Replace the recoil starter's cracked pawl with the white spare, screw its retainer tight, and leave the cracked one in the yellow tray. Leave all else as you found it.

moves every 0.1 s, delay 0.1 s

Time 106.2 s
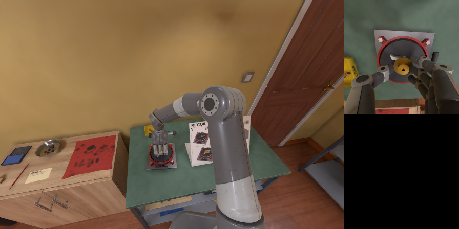C542 R480687377500600500509500400039t500468676i530529678m500530678r470530678e534555323

Rt500502500i500499500m500499500r500499500
R501500500500502500500t500510500i500491500m500490500r500490500
R501500500500504500500t500512500i500489500m500488500r500488500
R500500500500506500500t500511500i500489500m500501500r500489500
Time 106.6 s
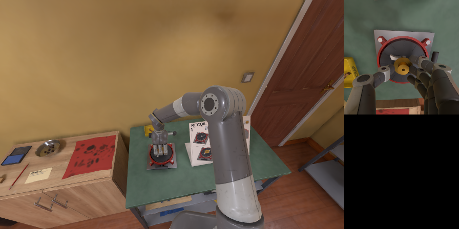C542 R481687377500600500505500400029t500474676i530523678m500527679r470523678e534555323

R500500501501510500500t500501499i500502500m500499499r500502500
R500500501500516500500t500504497i500503499m500496498r500503499
R501500499500532500500t500508495i500500498m500489497r500500498
R502500500500547500500t500511495i500496498m500490497r500496498
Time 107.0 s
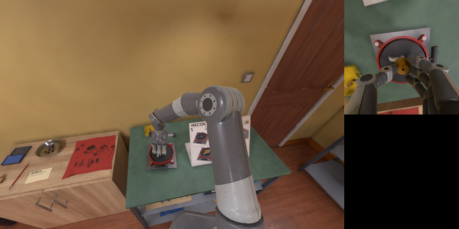C542 R481687377500600500484500401027t500478675i530522677m500528678r470522678e533554322

R501500499500552500500t500513495i500493498m500487497r500493498
R501500499500554500500
R501499498500554500500
R500500497500553500500i500498500m500486497r500498500
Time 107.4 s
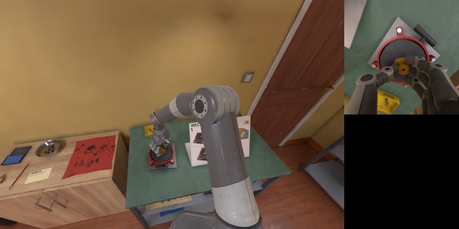C542 R482687377500600500417500444023t500481673i530516675m500527678r470515675e527552319

R500500497500554500500i500498500r500498500
R499500498500556500500t500511496
R499500498500557499500t500512496m500486496
R498500498500556499500i500499500r500499500
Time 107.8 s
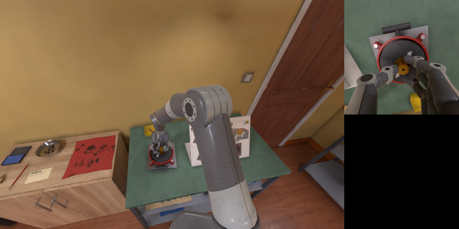C542 R482687376499600500404499526022t500480674i530514675m500526679r470514675e521550315

R498500498500556500500m500486496
R497500499500556500500e478500489
R497500499500556500500
R497500500500556500500
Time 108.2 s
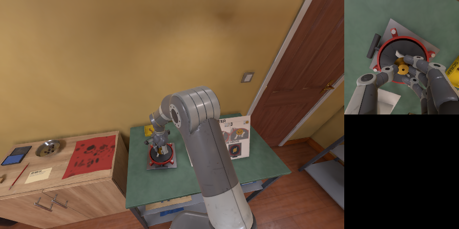C542 R481687375500600500459500591022t500480674i530513675m500526679r470513675e512549311

R497500500500556500500
R497500501499556500500
R497500501499556500500t500513496i500499500m500485496r500499500
R498501502500556499500
